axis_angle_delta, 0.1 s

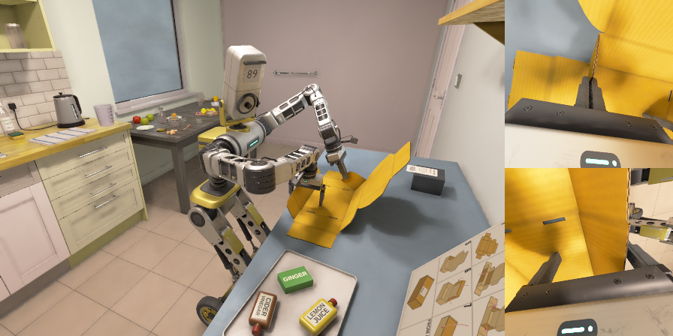R 365 -56 867, -3 15 -99, -100 0 3, 109. L 485 118 918, 45 -2 -89, -5 -100 0, 3. Base. Camera 584 -982 1434, -40 82 -42, 90 43 -2

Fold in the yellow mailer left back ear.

right position: 0.1 -0.1 -1.6; rotation: -0.05 0.99 0.09 3.5; gripper: 11.0
left position: -1.4 0.0 -2.8; rotation: 0.07 1.00 0.04 2.1; gripper: 0.5
base: 0.0 0.0 0.0
